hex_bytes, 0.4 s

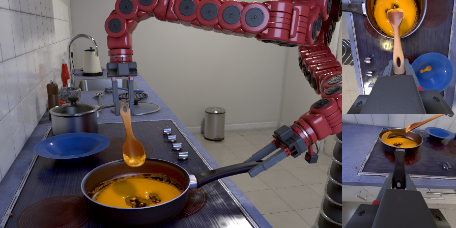R 197 337 724, -83 53 -15, -18 0 98, 33. L -133 231 875, 5 98 -19, -96 0 -27, 29. Camera 1315, 0 26 96, 100 0 0

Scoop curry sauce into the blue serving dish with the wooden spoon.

800800800800800800A55800800800800800800FFF
